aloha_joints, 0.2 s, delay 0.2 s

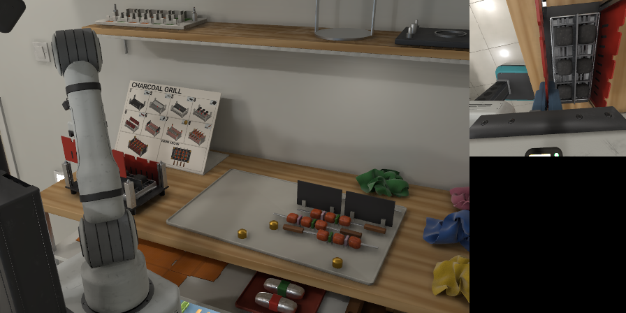R joints -57 18 102 0 59 -39, 332 420 1038, 0 0 -100, 99 10 0, 3. Torso joints 480. Base. Camera -457 -775 1638, 71 57 -42, 61 -79 -3
[-0.997, 0.321, 1.787, -0.002, 1.031, -0.675, 0.03, 0.480, 0.000, 0.000, 0.000]

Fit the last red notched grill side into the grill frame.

[-0.996, 0.328, 1.804, -0.002, 1.007, -0.676, 0.00, 0.480, 0.000, 0.000, 0.000]
